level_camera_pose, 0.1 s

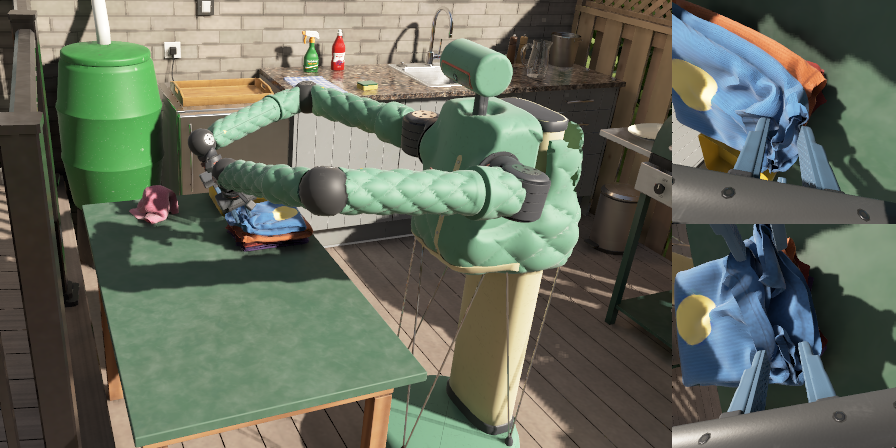R -275 936 2051, 48 86 -20, -84 38 -38, 30. L -227 935 1945, 16 86 48, -85 37 -38, 30. Base. Camera 1856, 3 44 90, 100 -7 0
R431734763548586480416538462030 L443734736516586548415537462030 B500500500

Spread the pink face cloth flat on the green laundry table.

R424732760539589477412528461030 L436732733508589545412528460030
